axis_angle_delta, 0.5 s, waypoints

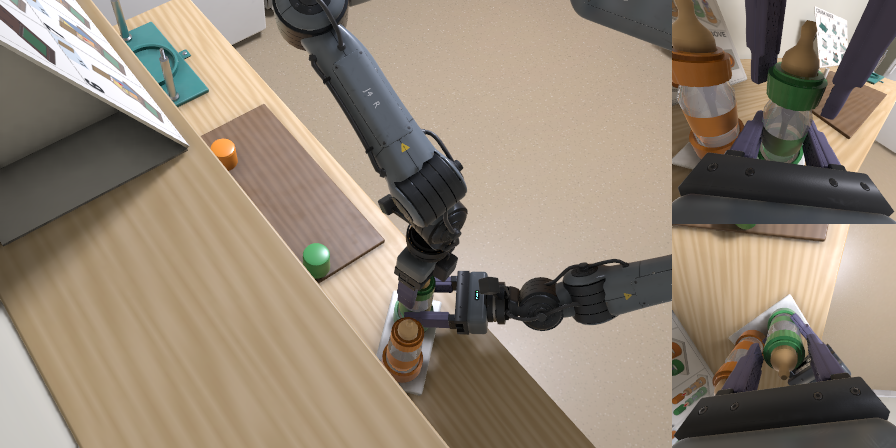R 407 -164 134, 0 0 -100, -99 15 0, 62. L 408 -167 69, 36 -90 -24, -93 -37 -1, 53. Base. Camera 977 -1 1197, -47 -27 -84, -50 86 1

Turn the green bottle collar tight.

right position: 0.0 0.0 0.0; rotation: 0.00 0.00 1.00 62.8
left position: 0.0 0.0 0.0; gripper: 4.3
base: 0.0 0.0 0.0
